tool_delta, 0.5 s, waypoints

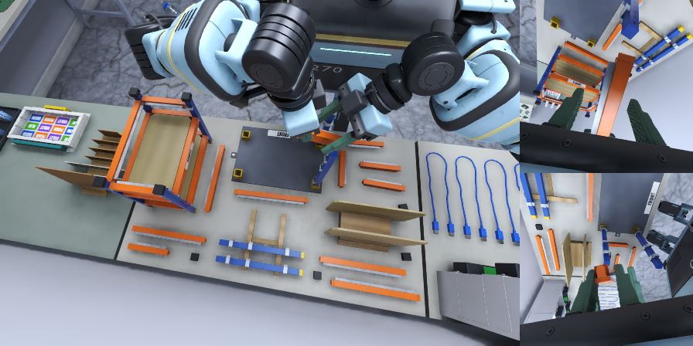R 69 414 241, 27 96 5, -18 0 98, 25. L 115 455 252, -62 77 -12, 18 -1 -98, 64. Base. Camera 834, -4 94 34, 100 5 0

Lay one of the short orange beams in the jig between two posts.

R500500500500500500475 L497502500500500500437 B500500500
